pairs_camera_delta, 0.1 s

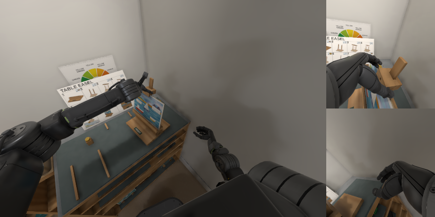R 187 124 603, -74 -20 64, 63 -54 56, 24, tips 13 21 104, 17 57 106, 3 58 105, -11 58 102, -23 60 92. L -93 -103 583, 53 10 84, 71 49 -50, 72, tips 13 4 105, 20 -81 105, 6 -81 105, -9 -34 54, -18 -34 48. Base. Head -20 45. Camera 650, 0 -71 -71

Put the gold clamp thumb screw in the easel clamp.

R: position x=+0 y=+0 z=-1 grip=+1 thumb thumb_x=+0 thumb_y=+0 thumb_z=+0 index index_x=+0 index_y=+0 index_z=+0 middle middle_x=+0 middle_y=+0 middle_z=-1 ring ring_x=+0 ring_y=+0 ring_z=+0 little little_x=+0 little_y=+0 little_z=+0 | L: position x=-16 y=-3 z=-24 rotation rx=+0.0 ry=+0.0 rz=-0.1 grip=+1 thumb thumb_x=+0 thumb_y=+0 thumb_z=+0 index index_x=+0 index_y=+0 index_z=+0 middle middle_x=+0 middle_y=+1 middle_z=+0 ring ring_x=+0 ring_y=+0 ring_z=+0 little little_x=+0 little_y=+0 little_z=+0 | base forward=+0 left=+0 turn_left=+0.0
